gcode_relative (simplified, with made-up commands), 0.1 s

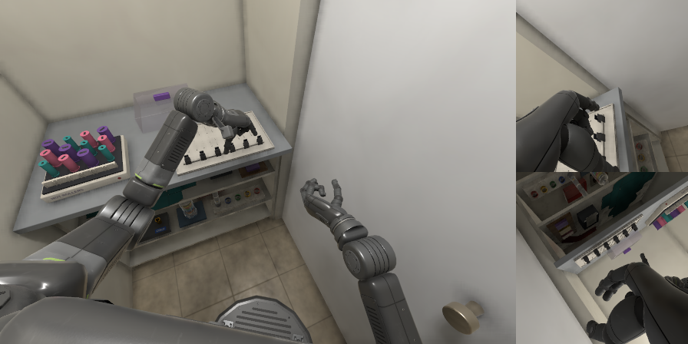R 430 -116 162, 99 -13 0, 12 90 -41, 37, tips 15 20 124, 23 73 126, 7 73 125, -10 40 66, -21 39 60. L 558 143 165, 10 -1 -99, -75 66 -8, 72, tips 15 12 123, 15 -105 124, 6 -44 74, -10 -40 66, -22 -39 59. Base. Head 9 51. Camera 61 6 643, 62 10 -78, 16 -99 0

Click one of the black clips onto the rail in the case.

T1 G91 G1 X1.0 Y1.4 Z-0.3 A0.0 B0.0 C0.0 S37.7
T2 G91 G1 X1.0 Y1.4 Z-0.8
M100 (base) 0.2 0.4 0.1
